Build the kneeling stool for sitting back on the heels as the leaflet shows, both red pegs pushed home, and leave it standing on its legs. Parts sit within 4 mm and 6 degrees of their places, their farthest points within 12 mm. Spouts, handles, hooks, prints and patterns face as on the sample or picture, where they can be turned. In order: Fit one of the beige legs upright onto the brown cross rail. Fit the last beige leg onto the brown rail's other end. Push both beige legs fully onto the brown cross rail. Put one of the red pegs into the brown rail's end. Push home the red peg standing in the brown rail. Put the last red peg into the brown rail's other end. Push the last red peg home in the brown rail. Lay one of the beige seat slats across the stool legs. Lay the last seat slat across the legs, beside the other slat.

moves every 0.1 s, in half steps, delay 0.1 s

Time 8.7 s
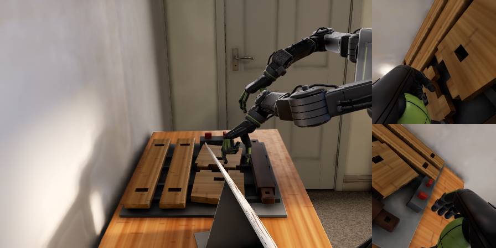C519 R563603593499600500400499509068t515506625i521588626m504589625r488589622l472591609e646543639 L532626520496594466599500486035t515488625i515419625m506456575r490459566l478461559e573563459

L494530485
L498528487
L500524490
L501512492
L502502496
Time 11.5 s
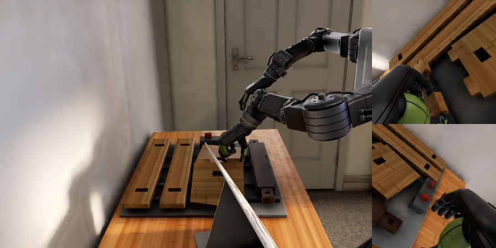C519 R562604587499600500400499509068t515506625i521588626m504589625r488589622l472591609e641544639 L529617509508600504599493485022t516479624i515430625m506456563r490458556l478458551e574560429

R492518400e392498474 L487444447537500489500t501480495r500499499e531500419
R489518390501498502500 L486450442536500491500i503520495
R491520386 L487456437534502489500
R494518386500498500500 L485458434536502488500
R493520388e388518425 L483462435536500488500
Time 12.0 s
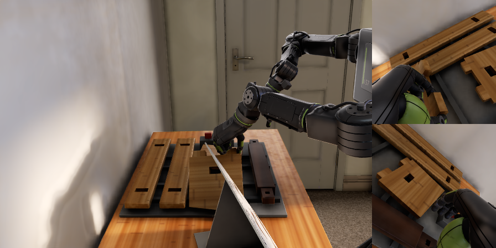C519 R558610558499600500400499507068t515506625i521588626m504589625r488589622l472591609e609546627 L525603494519591538597488480022t515479624i515430625m506455563r490457556l478458551e584559408

R492524393500498500500e398516415 L481460442536494488500
R494528399 L480456450534488485500
R495534411 L477448467530484480500
R498540424 L480446483525482476500
R499540443 L482448496519480478500
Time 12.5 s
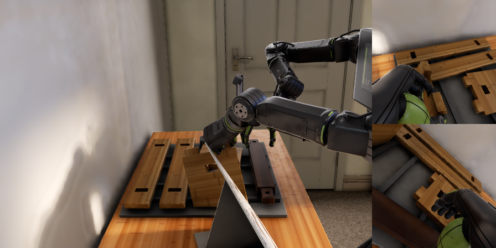C519 R555619532500600500400500506068t515506625i521588626m504589625r488589622l472591609e587554605 L518590484527571565596476486021t515478624i514429625m506455563r490457556l478458551e589559401

R501534459 L486458501514484485500
R503518480 L494474502508490491500
hold
hold
hold
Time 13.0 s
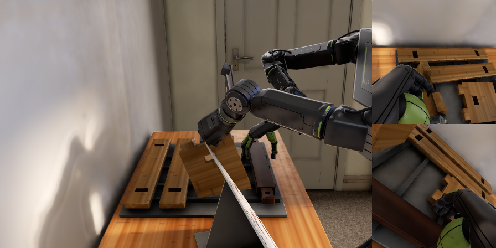C519 R555624526499600500400499506068t515506625i521588626m504589625r488589622l472591609e584558599 L516585484527564572595468492021t515478624i514429625m506455563r490457556l478458551e588558402

hold
hold
L502498503
R502498503
hold
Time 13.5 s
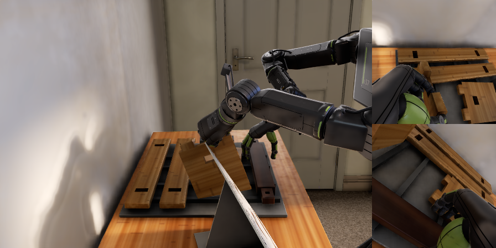C519 R555624526499600500400499506068t515506625i521588626m504589625r488589622l472591609e584558600 L516585484527564572595468492021t515478624i514429625m506455563r490457556l478458551e588558402

Lt501481496
hold
hold
R501520502e499506496
R498542501e501518494
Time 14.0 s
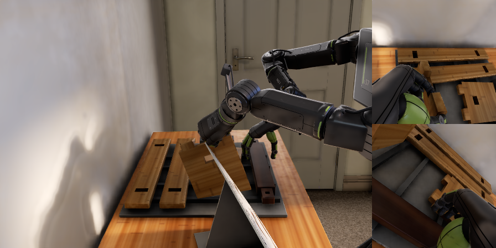C519 R555626527500600500400499506068t515506625i521588626m504589625r488589622l472591609e584559599 L516585485527564572595468492021t515478624i514429625m506455563r490457556l478458551e588558402

R498546501e502524493
R501538502e502518496
R503522500e502514496
hold
hold
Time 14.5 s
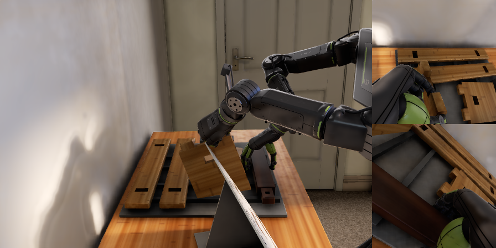C519 R554634527499600500400499506068t515506625i521588626m504589625r488589622l472591609e584563598 L516585485527564572595468492021t515478624i514429625m506455563r490457556l478458551e588558402

hold
R501496502t500505500i500495500m500494500r500494500l500495501
Rt500511500i500489500m500488500r500488500l500488501 L503496500501500502500
R501496502t500511500i500489500m500488500r500488500l500488500 L503496500503500500500
Rt500505500i500494500m500498500r500495500l500495499 L504496502504498499500
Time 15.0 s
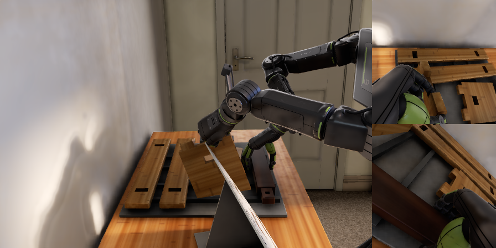C519 R554634527499600500400499506051t515513625i521580626m504579626r488579622l473580610e584563598 L516585485527563572595469492021t515478624i514429625m506455563r490457556l478458551e588558402

Rt500509499i500497499m500499499r500499500l500499499 L504496502506498501500
Rt501525495i500490498m500496498r500497499 L503496500506498501500
Rt503538489i499482496m500490497r500495499 L503496500506498501500
Rt503537489i499481496m500490498r500494499 L506498501506498501500
Rt503539488i499477495m500486497l500496500 L506498501507498500500
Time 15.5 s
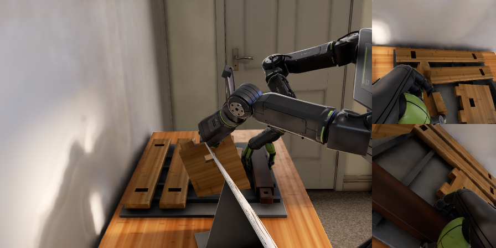C519 R554634527499600500400499506048t516517624i520580625m504579625r487579622l473579609e584563598 L517585485526559576595469492021t515478624i514429625m506455563r490457556l478458551e589560401

R502494503t502538488i500476495 L504496502507498500500
R502482513r501494499 L503496500506498501500
R504466525t501538488l500497500 L504498502506498501500
R501450532500498497500t500536489i500479496m501488498 L504496502506498501500
R497440535500498493500t500534490i500480496m501489498 L506496501506500501500
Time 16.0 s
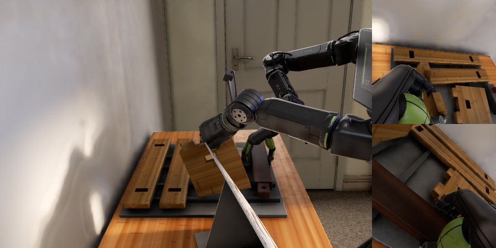C519 R554627532501600500400501505048t517516625i521579625m504578625r488577621l472576609e587559603 L517585485525554581595469492021t515478624i514429625m506455563r490457556l478458551e591562400

R491434534499500488500t499531491i500482497m501490498e514448535
R491434532499500486500t498529492i500483497m501491498r500496500e513446530 L506498498
R489442526499500486500t498528493i500484497e511456522 L525496486
R493456520499500488500e510468517 L551498474
R497472510t498528494i500485498 L569498465
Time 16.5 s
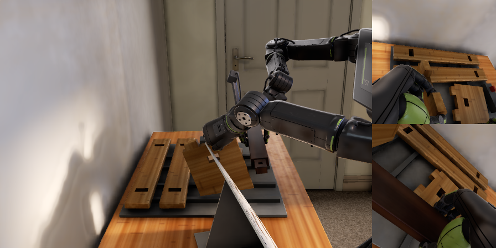C519 R552613539512599498401512505048t516515624i521578625m504578625r487577622l472576609e591547611 L522585482525553581595469492021t514478624i514429625m506455563r490457556l478458551e595562395

R502488503502500499500 L579500458
L581500458
L575502463502500499500
Rt499530493l501498500 L565508476
Rt499532492i500484497r501496499 L552514489
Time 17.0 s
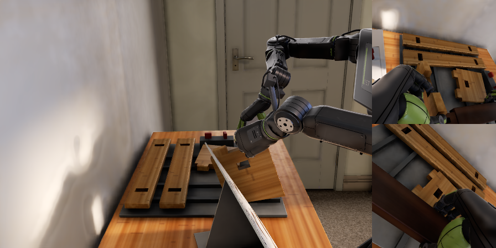C519 R552612539513599499401513506048t515514625i521578625m504578625r487577622l473576609e591546611 L542587472524553581595469492021t514478624i514429625m506455563r490457556l478458551e613560382

Rt500534491i500483497m500491498r501495499 L539518495
Rt500535491 L529520498500500503500
Rm500490498 L527516499502502509500
L532512499501502514500
Rt500534491l500498500 L533510500501500514500
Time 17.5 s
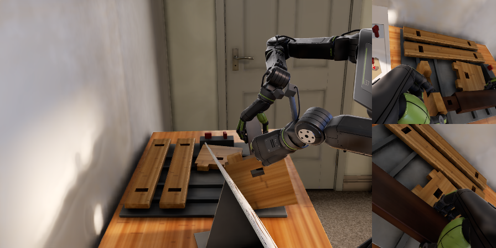C519 R552612539513599499401513506048t515515625i521578625m504578625r488577622l473576609e591546611 L550593470522554582596474491021t514478624i514429625m506455563r490457556l478458551e621559378

Rt499533491m500491498 L533510500501500514500
L530510500501500514500
L527510499501500514500
L518506501
Rt499532492i500484497m501491498r500496499 L508500501500500503500
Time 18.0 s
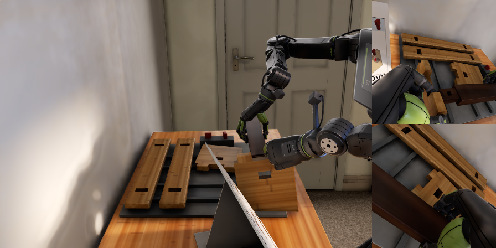C519 R552612539513599499401513506048t515515624i521578625m504578625r488577622l473576609e591546611 L557596470515555582599486491021t515479624i515429625m506455563r490457556l478458551e628557375

hold
Rt499531492
Rt499530492i499485497 Lt500486497i503516496
Rm500492498l499498500 Lt500495499i501505499
Rt499530493 L502498499501500502500t500501500i500499500
Lt500503500i499497500
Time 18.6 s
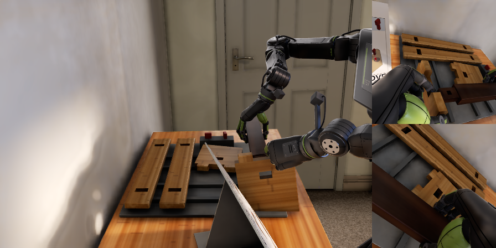C519 R552612539513599499401513506048t515515624i520578625m504578625r487577621l472576609e591546611 L557596470515555582599486491023t515480624i515428626m506455563r490457556l478458551e628557375

L502496499t500505500i500495500
R502496496 L502490496t500511500i500488500m500501505r500502504l500502504
R501496492499500498500t499531492l501498500 L502484489500500500500t499509500i500491500m500502507r500501504l500501503
R502496489 L500486470t500505500i500495500m500502508r500502507l501502506
R503496488 L495496454497500500500m500500506
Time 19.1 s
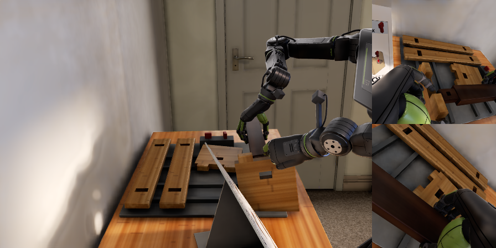C519 R552612538514599499401514505048t515515624i520578625m504578625r487577621l473576609e589546610 L557594466515555582599487491038t515490624i515417626m506457569r490459560l478460555e631555374

R503496488t499532492i500484497m501491498 L483520465488502501500t500499500m500499504r500500504l500500503
R503496488499500498500 L469542486478504501500m500499503r500500502l500500502
R502496489 L460556503473506501500r500500502l500500502e445526520
R502496489 L460558513471504502500e443528524
R502496489 L474546522478502501500r500500502
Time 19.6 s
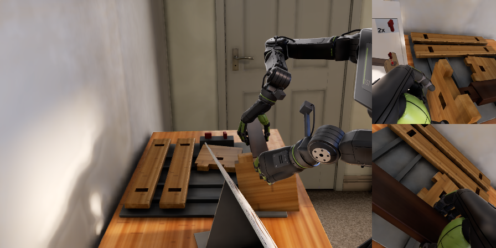C519 R552612534515599498401515505048t515515624i521578625m504578625r487577621l473576609e587546607 L548606462517569570599486490037t515489624i515417626m506457574r490460565l478461559e623559377

R503496490499500498500 L492532526488502501500r500500501
L500514517
hold
L504498502
hold
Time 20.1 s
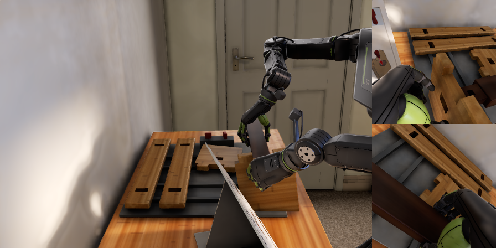C519 R552612532515599498401515505048t515515624i521578625m504578625r487577621l473576609e586547606 L547611465517573566599486490037t515489624i515417626m506457574r490460566l478461559e619562380

hold
R502496496 L502498506
R502496489 L504498512
R501496484
R501496484
R501496482
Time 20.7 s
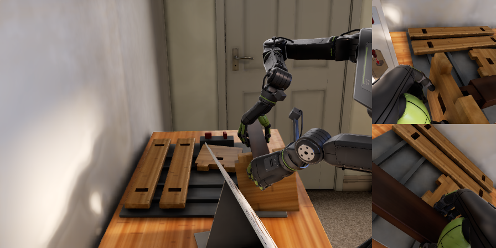C519 R552612530515599498401516505048t515515624i521578625m504578625r487577621l473576609e585547603 L547611467517573566599486490037t515489624i515417626m506457574r490460566l478461559e618563380

R501496479
R502496473498500501500 L504496505500500500500
R503496468
R501494464 Lt504500500i502501500
R502492463498498501500t503531492m500491498l500498500 Lt506500500i503501500
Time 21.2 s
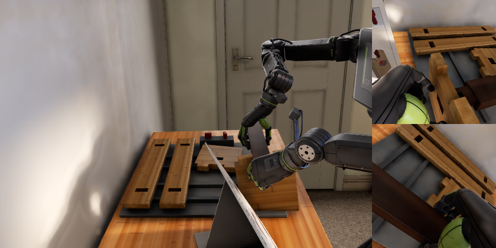C519 R551612524515599498401515507048t511515624i520578625m504578625r487577621l472576609e581548598 L547611465517574566599486491037t511489624i513417625m506457574r490460566l478461559e619562380

R502494463t507531493i501485498r501496500
R501494462497498502500t511531494 L505498516t508499501
R501494462t513531494e485496464 Li504501500
R502492466 Lt509499501
R502492476t511530493i500486497m500492498r500496499 Lt509499500
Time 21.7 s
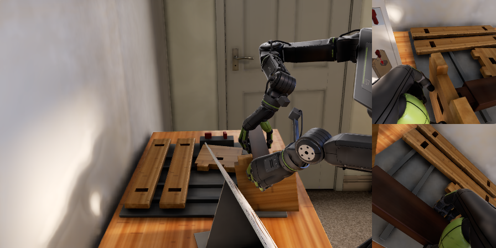C519 R551613517514599499401514506049t510514624i521578626m504578625r488577622l471576609e578548591 L546611465517574565599486491037t512489624i514417625m506457574r490460566l478461559e619562380

Rt509529494l500499500
Rt510528494i500486498 Lt509499500i503502501
Rt510531493i501485498m501491498
Rt510532492l500501500 Lt509499501i503503501
Ri500484497 Lt509499501
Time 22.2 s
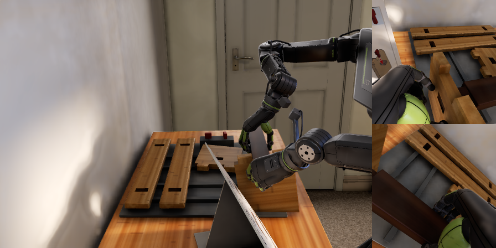C519 R551612515514599499401514506049t512514624i521578626m503578625r488577622l472575609e578548590 L546611465516574565599486491037t514489624i515417625m506457574r490460566l478461559e619562380

hold
Rl501498500
Rt510536490i500482496m500490497 Lt502495500i500506500
Rt510540488i500479496m500489497r500495499l501497500 Lt500489499i500512499m500500497r500500497l501500498
R502492493t511541487m501488497l500499500 Lt501482498i501518498
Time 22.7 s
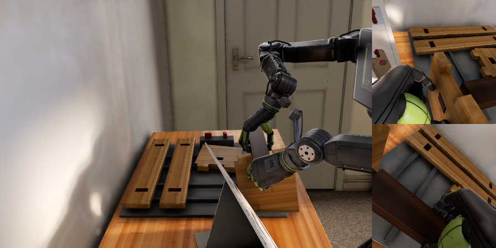C519 R551612515514599498401514506048t513515624i520578625m503578625r488577622l472574609e578548590 L547611465516574566599486491036t515488625i515418626m506457574r490460566l478461559e619562380

R502494489 Lt502486498i502514498m500500497r500500497l501500497
R499494486i500478495 Lt502496499i501505499m500500497r500500497
R501492484 Lt502504500i500498500m500500497r500500497l501500498
R501492484 Lt502507501i500496501m500500497r500500497l500500498
Lt503508501i501495501m500500497l500500498
